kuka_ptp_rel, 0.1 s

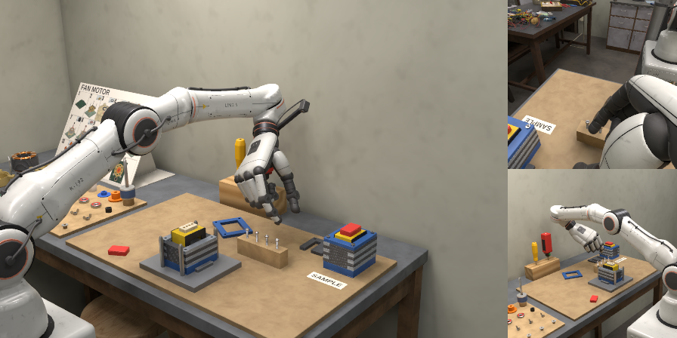R joints 5 57 41 -98 157 113, 660 -215 916, 2 -51 -86, -100 0 -2, 29, tips 21 32 177, 22 104 179, 8 61 105, -15 57 94, -30 56 84. Torso joints 407. Base. Camera -441 -1015 1496, 73 59 -33, 62 -78 -2

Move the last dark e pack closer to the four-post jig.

PTP_REL {A1 0.01, A2 -0.10, A3 0.12, A4 0.09, A5 -0.09, A6 0.10}
GRIP(29.5)
SET_base({forward 14.5, left -18.2, turn_left -0.05})
